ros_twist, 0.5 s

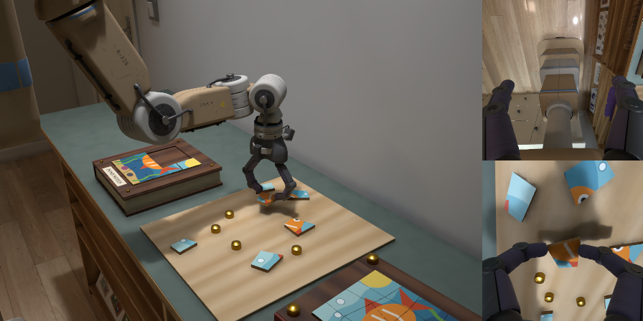R -19 -647 36, 0 0 -100, -97 -25 0, 35, tips 0 -26 130, 0 26 131. L 282 -31 330, 0 0 -100, 0 -100 0, 126, tips 0 75 146, 0 -74 147. Base. Camera -726 -132 551, 76 -48 -44, -55 -84 -3

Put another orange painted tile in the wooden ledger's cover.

right_twist: {linear: {x: 0.012, y: 0.007, z: 0.001}, angular: {x: 0.00, y: 0.00, z: 0.11}}
right_gripper: {position: 0.020}
right_thumb: {thumb_x: 0.000, thumb_y: 0.002, thumb_z: -0.001}
right_index: {index_x: 0.000, index_y: -0.002, index_z: -0.001}
left_twist: {linear: {x: 0.000, y: 0.000, z: 0.000}, angular: {x: 0.00, y: 0.00, z: 0.00}}
left_gripper: {position: 0.126}
left_thumb: {thumb_x: 0.000, thumb_y: 0.000, thumb_z: 0.000}
left_index: {index_x: 0.000, index_y: 0.000, index_z: 0.000}
cmd_vel: {linear: {x: 0.000, y: 0.000}, angular: {z: 0.000}}
